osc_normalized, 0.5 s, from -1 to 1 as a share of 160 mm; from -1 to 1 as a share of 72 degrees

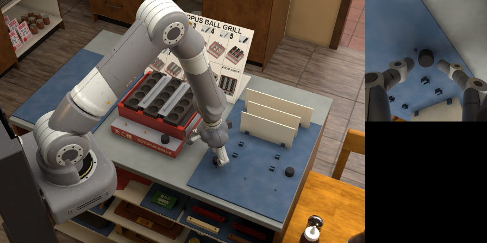R 559 -12 888, 13 -3 -99, 20 98 0, 40, tips 0 -33 176, 30 125 157, 0 30 178, -30 125 157. Base. Camera -112 -831 2146, 38 58 -72, 84 -55 -1

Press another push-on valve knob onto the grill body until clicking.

[0.001, 0.001, -0.075, 0.000, 0.000, 0.000, 0.52, 0.000, 0.019, 0.000, 0.000, 0.000, 0.000, 0.000, -0.027, -0.001, 0.000, 0.000, 0.000, 0.000, 0.000, 0.000]
